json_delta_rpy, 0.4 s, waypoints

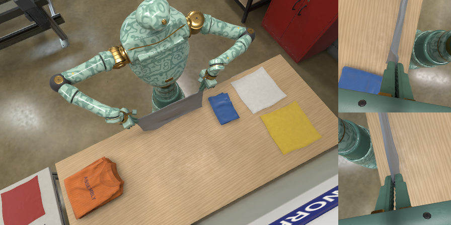R 329 -308 1111, 0 37 -93, 100 0 0, 5. L 327 142 1110, 0 -37 -93, -100 1 0, 3. Base. Camera 791 -199 2189, -36 8 -93, 43 90 -9

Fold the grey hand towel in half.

{"right": {"position": {"x": -10.0, "y": -27.5, "z": 0.8}, "rotation": {"roll": -0.2, "pitch": 0.0, "yaw": 0.0}, "grip": 0.06}, "left": {"position": {"x": -11.2, "y": -26.7, "z": 0.6}, "rotation": {"roll": 0.0, "pitch": 0.0, "yaw": 0.6}, "grip": 0.00}, "base": {"forward": 9.0, "left": 26.3, "turn_left": -0.1}}
